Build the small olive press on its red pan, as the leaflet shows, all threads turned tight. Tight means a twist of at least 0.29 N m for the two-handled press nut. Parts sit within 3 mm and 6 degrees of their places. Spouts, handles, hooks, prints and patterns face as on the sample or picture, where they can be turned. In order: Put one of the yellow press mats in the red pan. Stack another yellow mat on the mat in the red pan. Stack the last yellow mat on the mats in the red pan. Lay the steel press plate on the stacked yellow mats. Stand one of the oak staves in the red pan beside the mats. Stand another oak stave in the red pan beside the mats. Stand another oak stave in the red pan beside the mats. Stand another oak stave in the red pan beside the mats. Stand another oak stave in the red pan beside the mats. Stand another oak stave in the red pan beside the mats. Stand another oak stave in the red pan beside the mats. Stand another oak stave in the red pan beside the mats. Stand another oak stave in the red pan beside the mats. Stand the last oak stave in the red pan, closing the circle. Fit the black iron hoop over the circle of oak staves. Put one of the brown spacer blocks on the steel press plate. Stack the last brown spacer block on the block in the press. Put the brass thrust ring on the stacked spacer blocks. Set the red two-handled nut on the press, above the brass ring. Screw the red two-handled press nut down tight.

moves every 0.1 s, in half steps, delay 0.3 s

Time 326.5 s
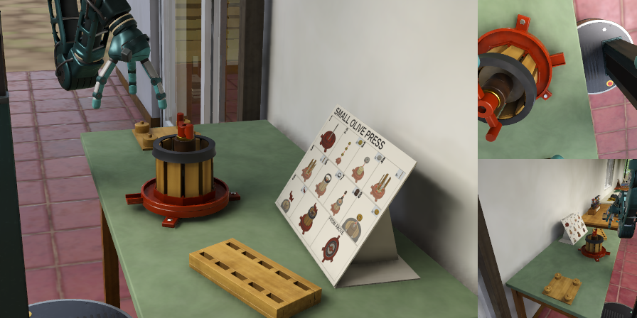C521 R439609631500600500409500542148t500415653i573542652m427542652e399604672

R542530594501464498500
R536534593501464498500
R530538593501464498500
R521544594503464499500
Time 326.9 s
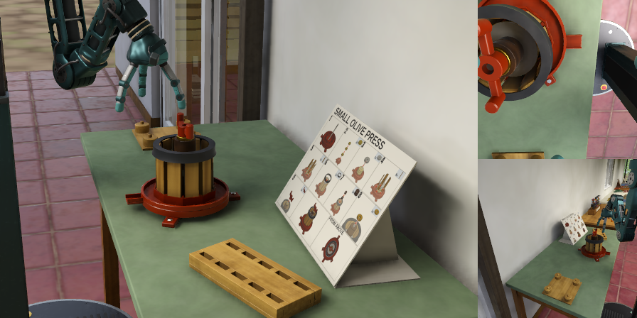C521 R448615650500600500402500519148t500415653i573542652m427542652e395605681

R515548594502464501500
R511552591502464501500
R509550585503466499500
R507542568503474499500
